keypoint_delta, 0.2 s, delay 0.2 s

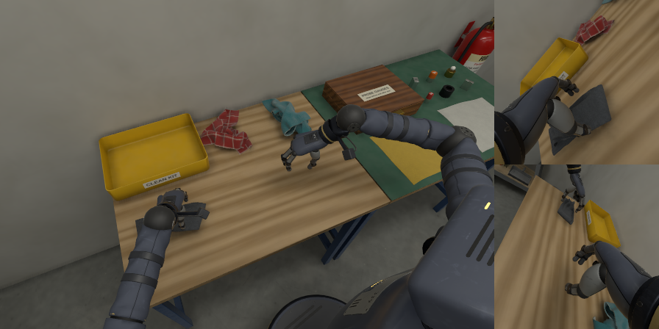R 156 722 518, -3 100 0, -100 -3 -1, 51, tips 15 14 125, 23 79 126, 6 80 125, -10 40 66, -21 39 60. L -216 806 400, -1 100 6, 11 6 -99, 78, tips 15 0 125, 24 -93 126, 7 -93 125, -10 -41 66, -21 -39 60. Base. Camera 875, -1 81 59, 100 1 0

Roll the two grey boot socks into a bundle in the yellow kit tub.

R500500500504500500495500500t500500500i500500500m500500500r500500500l500500500 L500536500499499505500499496t500499500i500500500m500500500r500500500l500500500 B500500500
